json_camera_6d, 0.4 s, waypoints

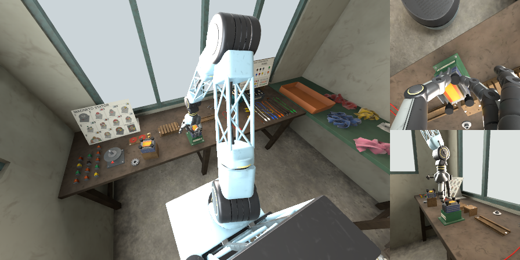R -15 5 1015, 0 65 76, -98 -14 12, 17, tips 0 -21 175, 30 96 176, 0 20 178, -30 94 176. Camera 925, 0 -65 -76
{"arm": {"position": [-0.015, 0.005, 1.015], "rotation": [-0.180, 0.744, -0.643, -0.984, -0.138, 0.116], "gripper": 0.017, "thumb": [0.000, -0.021, 0.175], "index": [0.030, 0.096, 0.176], "middle": [0.000, 0.020, 0.178], "ring": [-0.030, 0.094, 0.176]}}

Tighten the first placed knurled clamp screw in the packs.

{"arm": {"position": [-0.015, 0.003, 1.015], "rotation": [-0.349, 0.709, -0.613, -0.937, -0.266, 0.226], "gripper": 0.019, "thumb": [0.000, -0.022, 0.175], "index": [0.030, 0.096, 0.176], "middle": [0.000, 0.021, 0.178], "ring": [-0.030, 0.094, 0.176]}}
